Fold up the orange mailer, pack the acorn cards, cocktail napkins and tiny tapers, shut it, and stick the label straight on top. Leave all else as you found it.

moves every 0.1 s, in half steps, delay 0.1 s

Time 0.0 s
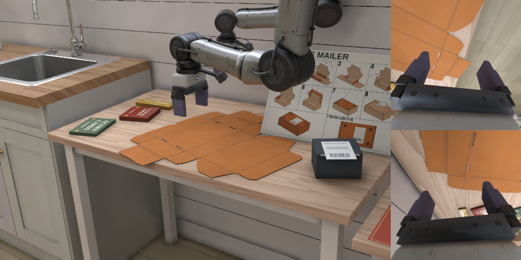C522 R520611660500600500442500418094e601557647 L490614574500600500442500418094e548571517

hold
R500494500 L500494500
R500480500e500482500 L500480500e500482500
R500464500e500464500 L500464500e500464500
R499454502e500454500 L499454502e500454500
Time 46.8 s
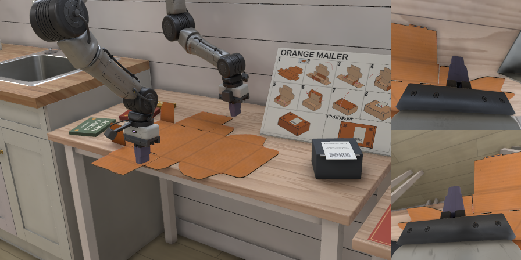C522 R453647559495600493422500563000e421538525 L526647649506600507578500437000e477575709

R506532506 L495532496
R506532506 L496528493
R507532507 L495522491
R508522509 L492512491
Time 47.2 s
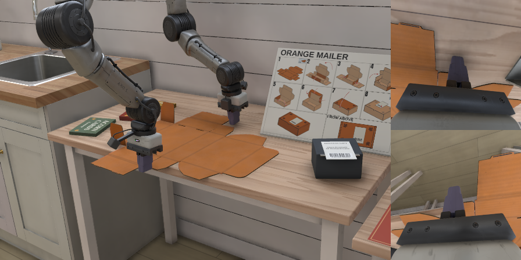C522 R455655561495600493422500563000e422544530 L524654648506600507578500437000e478575705

R509508511 L491504489
R510500508 L488504484
R507496507 L483502480
R502488503 L483496480
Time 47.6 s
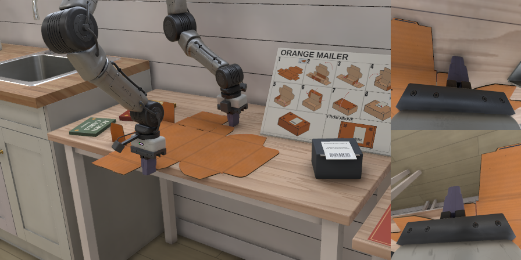C522 R457657563495600493422500563000e423546531 L524655647506599508578500437000e478575704

R504478507 L486484485
R511468514 L490472487
R515458517 L489462486497500502500
R518454522505500497500 L483458480496500505500
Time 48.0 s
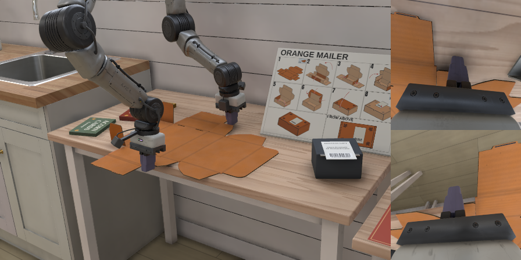C522 R456653563494599492422500563000e422544530 L523652646507599508578500437000e477575705

R522454524 L480458475
R525458529504500495500 L474462469495500503500
R526464531504500495500 L471468464493500504500
R527472533505500497500 L466474460
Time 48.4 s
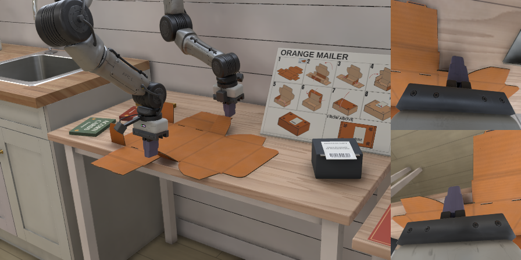C522 R460642568495600494422500562000e422540526 L520642642505600506578500437000e474575705

R528478534505500497500 L464482456494500506500
R531488539504500495500 L461490456496500505500
R537500545504500495500 L462502458496500505500
R538512547505500497500 L461512456495500503500
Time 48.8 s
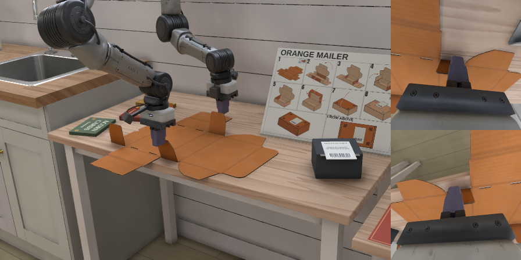C522 R465639574498600497422500562000e423542528 L514639634503600503578500437000e471575701

R534524545503500498500 L464522456495500503500
R532534541503500498500 L468534459
R528542534 L474542465
R520548525 L480548475498500501500
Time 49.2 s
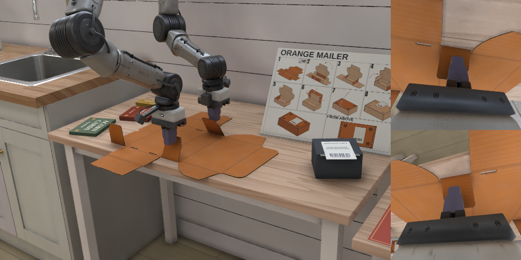C522 R473643583500600500422500562000e427550535 L506643625500600501578500437000e469574694

R512548516 L486548485
R504534507 L494534494e518498491
L499512498e520500502
R499486498 L503484501e507502512
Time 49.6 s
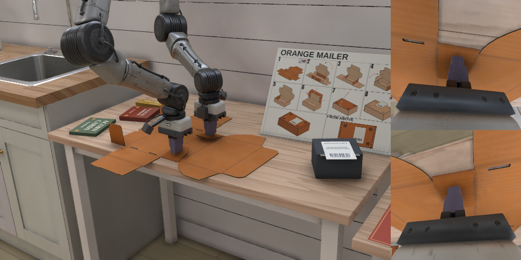C522 R476652587500600500422500562000e430556541 L503652621500600500578500437000e471573689

R499464498 L501464502
R498444497 L501446502
R498434497 L501436502
R500434500 L499432498
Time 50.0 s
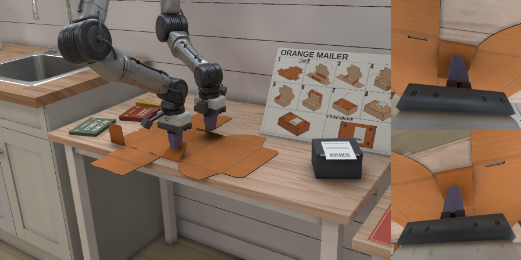C522 R476646587500600500422500562000e429554538 L503646622500600500578500437000e471574692

R500440507 L493442497500500500540
R480466521 L476478503502500499540
R456492536 L458516512502500499540
R432508554 L438544517500500500540
